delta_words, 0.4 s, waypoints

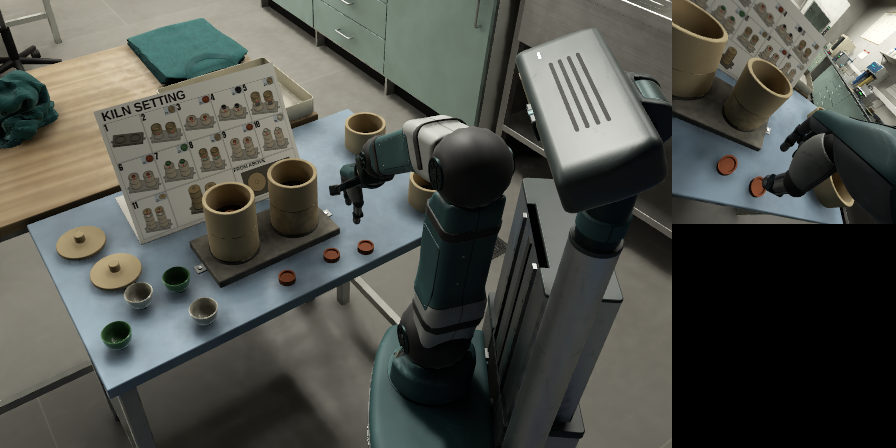R 34 877 1038, -1 100 0, -27 -1 96, 27, tips 15 17 125, 15 75 126, 6 44 74. Base. Camera 1006, 0 66 75, 100 0 0

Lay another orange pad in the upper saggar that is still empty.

R right 33 down 56 away 12 cw 5 tipright 1t500500500i500500500m500500499
